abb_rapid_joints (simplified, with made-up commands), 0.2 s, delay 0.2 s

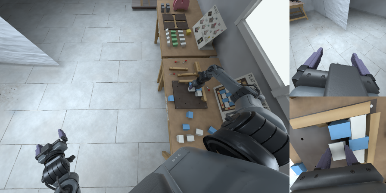R joints -9 58 0 58 -64 -21 -94, 265 -663 70, 0 0 -100, -58 -81 0, 44. L joints -21 25 5 130 10 -50 12, 484 392 356, 86 25 -44, 20 -96 -17, 94. Torso joints 579. Base. Head -36 69. Camera 205 -33 926, 29 -21 -93, -59 -81 0
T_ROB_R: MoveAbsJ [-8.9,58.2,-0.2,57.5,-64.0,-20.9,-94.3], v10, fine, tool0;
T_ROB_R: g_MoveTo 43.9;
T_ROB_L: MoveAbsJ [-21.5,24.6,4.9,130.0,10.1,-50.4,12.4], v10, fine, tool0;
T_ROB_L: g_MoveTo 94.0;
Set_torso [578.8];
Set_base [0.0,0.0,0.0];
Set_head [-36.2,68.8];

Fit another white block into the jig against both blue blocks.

T_ROB_R: MoveAbsJ [-3.9,56.4,-4.0,51.5,-62.1,-21.0,-98.5], v150, fine, tool0;
T_ROB_R: g_MoveTo 54.9;
T_ROB_L: MoveAbsJ [-21.4,24.6,4.9,129.9,10.0,-50.4,12.5], v10, fine, tool0;
Set_base [0.0,0.1,0.0];
